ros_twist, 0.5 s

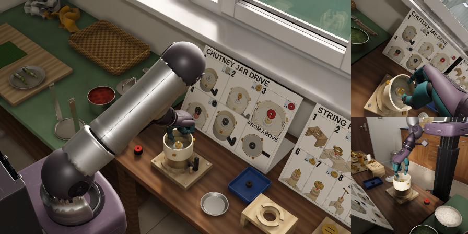R 523 170 151, 0 0 -100, 100 7 0, 20, tips 15 22 124, 15 71 126, 6 43 74, -10 40 66, -21 40 59. Base. Camera -172 -655 1313, 45 55 -71, 77 -64 0

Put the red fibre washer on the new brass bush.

twist: {linear: {x: -0.107, y: 0.195, z: 0.012}, angular: {x: 0.00, y: 0.00, z: 0.25}}
gripper: {position: 0.020}
thumb: {thumb_x: 0.000, thumb_y: 0.000, thumb_z: 0.000}
index: {index_x: 0.000, index_y: 0.000, index_z: 0.000}
middle: {middle_x: 0.000, middle_y: 0.000, middle_z: 0.000}
ring: {ring_x: 0.000, ring_y: 0.000, ring_z: 0.000}
little: {little_x: 0.000, little_y: 0.000, little_z: 0.000}
cmd_vel: {linear: {x: 0.000, y: 0.000}, angular: {z: 0.000}}
